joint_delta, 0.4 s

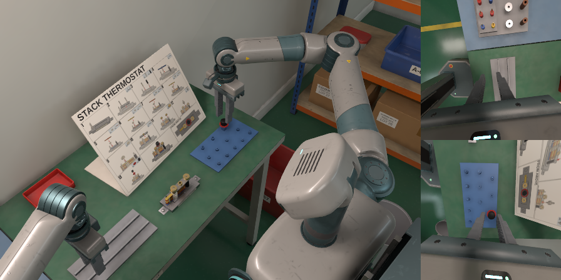R joints 105 50 -97 104 -80 91 -36, 591 -291 77, -1 1 -100, 100 0 -1, 34. L joints 112 66 -92 131 109 -98 -15, 424 325 118, -1 0 -100, 99 15 -1, 33. Torso joints 554. Base. Camera -79 407 1026, 49 -46 -74, -69 -72 -1

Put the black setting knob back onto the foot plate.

R489503502500490497430500 B500500500
